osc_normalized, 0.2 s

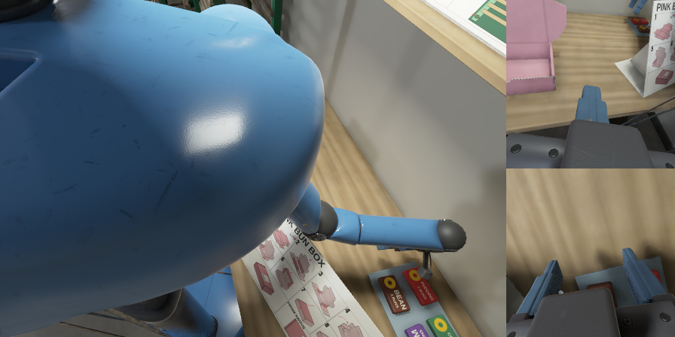R 172 -676 121, 23 18 -96, 28 -95 -11, 78. L 272 24 238, 13 -90 -41, -99 -14 0, 0. Base. Camera -220 -303 970, 58 12 -81, 18 -98 -1

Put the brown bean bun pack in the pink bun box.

[-0.350, -0.069, -0.138, -0.075, -0.061, 0.050, -0.66, 0.000, 0.000, 0.000, 0.000, 0.000, 0.000, 0.99, 0.000, 0.000, 0.000]
